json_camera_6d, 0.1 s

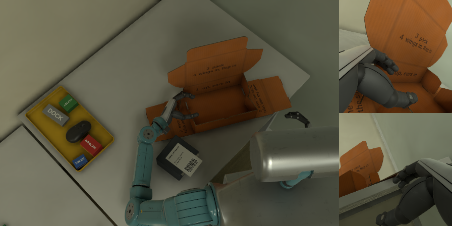R 484 56 1572, -98 -14 12, 12 -97 -19, 71, tips 15 4 125, 21 89 125, 4 89 125. L 91 -24 1480, 95 -4 32, 13 95 -27, 60, tips 26 -12 125, 21 -86 125, 7 -88 125. Base. Camera 2180, -1 -40 -92
{"right": {"position": [0.484, 0.056, 1.572], "rotation": [-0.143, 0.175, -0.974, 0.117, -0.974, -0.192], "gripper": 0.071, "thumb": [0.015, 0.004, 0.125], "index": [0.021, 0.089, 0.125], "middle": [0.004, 0.089, 0.125]}, "left": {"position": [0.091, -0.024, 1.480], "rotation": [0.291, -0.300, -0.908, 0.133, 0.953, -0.272], "gripper": 0.060, "thumb": [0.026, -0.012, 0.125], "index": [0.021, -0.086, 0.125], "middle": [0.007, -0.088, 0.125]}, "base": [0.000, 0.000, 0.000]}

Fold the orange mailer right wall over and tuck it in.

{"right": {"position": [0.480, 0.034, 1.583], "rotation": [-0.136, 0.182, -0.974, 0.125, -0.972, -0.199], "gripper": 0.071, "thumb": [0.015, 0.004, 0.125], "index": [0.021, 0.090, 0.125], "middle": [0.004, 0.090, 0.126]}, "left": {"position": [0.093, -0.018, 1.490], "rotation": [0.283, -0.310, -0.908, 0.128, 0.950, -0.285], "gripper": 0.064, "thumb": [0.015, -0.008, 0.125], "index": [0.021, -0.086, 0.125], "middle": [0.004, -0.086, 0.125]}, "base": [0.000, 0.000, 0.000]}
